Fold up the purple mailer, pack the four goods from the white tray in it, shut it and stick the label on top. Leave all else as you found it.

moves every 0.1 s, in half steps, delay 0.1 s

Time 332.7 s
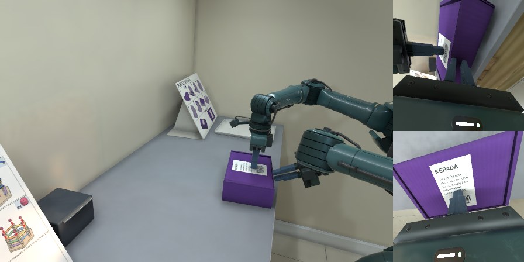C521 R557605445499600500523500597000e614548495 L573610442412543521542590491013e573559381

R534504492e513494509
Re504500503
hold
R501504502
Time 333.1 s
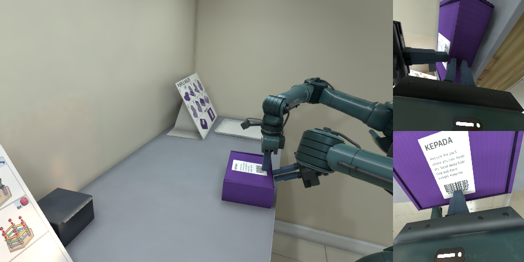C521 R565605444499600500523500597000e617547497 L572611442412543521542590490013e573559381

R501502502499500498535 L496506500498498496522
R501486506 L505502497495498485500
R500464513 L517498494491500469500
R501450535 L516482483489504459500
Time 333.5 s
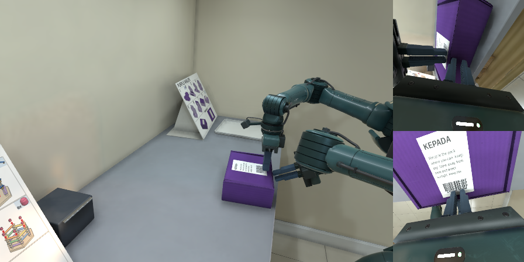C521 R565603444500600500523500597014e618547498 L573611442415549519548587489012e572559380

R509450560 L507464468488508457500e454474442
R512454581 L491446449487514455500e444444416
R513458591 L479434430486520453500e440438389
R515460595 L467434414486520458500
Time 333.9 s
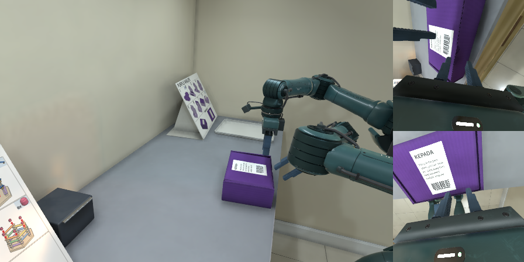C521 R568592460500600500523500597035e629544504 L573600432440577520573563475035e560550362

R515458595 L458442405485518465500
R513462591 L453454403486516471500
R512466585e542490513 L451460404489514477500
R512474565e529492508 L459470420491512482500
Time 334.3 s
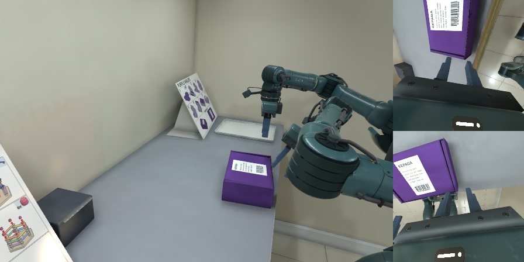C521 R570585477500600499523501597035e637544507 L565590414459589519581545462035e553548341

R508480545 L470478443494508487500
R503492525 L483490470495504494500
hold
L499500498
